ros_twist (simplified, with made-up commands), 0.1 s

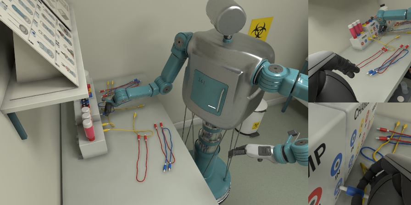R 474 -475 35, 50 -5 -86, -44 -87 -20, 2, tips 18 34 106, 19 57 108, 6 45 62. L 292 327 250, -18 -34 -92, -64 75 -15, 96, tips 15 12 123, 21 -106 124, 4 -106 125. Base. Camera 920 491 978, -51 -58 -64, -75 66 0

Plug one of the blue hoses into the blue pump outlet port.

right_twist: {linear: {x: 0.026, y: -0.012, z: 0.001}, angular: {x: 0.00, y: 0.00, z: 0.00}}
right_gripper: {position: 0.000}
right_thumb: {thumb_x: 0.000, thumb_y: 0.000, thumb_z: 0.000}
right_index: {index_x: 0.000, index_y: 0.000, index_z: 0.000}
right_middle: {middle_x: 0.000, middle_y: 0.000, middle_z: 0.000}
left_twist: {linear: {x: 0.000, y: 0.000, z: 0.000}, angular: {x: 0.00, y: 0.00, z: 0.00}}
left_gripper: {position: 0.096}
left_thumb: {thumb_x: 0.000, thumb_y: 0.000, thumb_z: 0.000}
left_index: {index_x: 0.000, index_y: 0.000, index_z: 0.000}
left_middle: {middle_x: 0.000, middle_y: 0.000, middle_z: 0.000}
cmd_vel: {linear: {x: 0.000, y: 0.000}, angular: {z: 0.00}}
